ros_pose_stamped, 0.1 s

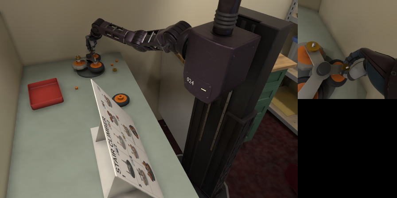R 166 -777 104, 0 1 -100, 11 -99 -1, 18, tips 16 25 104, 20 55 105, 5 56 105, -8 34 51, -17 33 46. Base. Camera 629 371 746, -47 -60 -65, -80 61 2
pose: {position: {x: 0.1665, y: -0.7773, z: 0.1036}, orientation: {x: -0.998, y: -0.057, z: 0.000, w: 0.005}}
gripper: {position: 0.0178}
thumb: {thumb_x: 0.0159, thumb_y: 0.0253, thumb_z: 0.1040}
index: {index_x: 0.0203, index_y: 0.0554, index_z: 0.1050}
middle: {middle_x: 0.0048, middle_y: 0.0558, middle_z: 0.1046}
ring: {ring_x: -0.0078, ring_y: 0.0337, ring_z: 0.0512}
little: {little_x: -0.0175, little_y: 0.0333, little_z: 0.0459}
base: {forward: 0.0000, left: 0.0000, turn_left: 0.000}

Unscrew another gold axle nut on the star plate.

pose: {position: {x: 0.1652, y: -0.7785, z: 0.1047}, orientation: {x: -0.958, y: -0.286, z: -0.001, w: 0.002}}
gripper: {position: 0.0028}
thumb: {thumb_x: 0.0149, thumb_y: 0.0430, thumb_z: 0.0973}
index: {index_x: 0.0192, index_y: 0.0486, index_z: 0.1032}
middle: {middle_x: 0.0047, middle_y: 0.0474, middle_z: 0.1010}
ring: {ring_x: -0.0079, ring_y: 0.0338, ring_z: 0.0499}
little: {little_x: -0.0173, little_y: 0.0334, little_z: 0.0445}
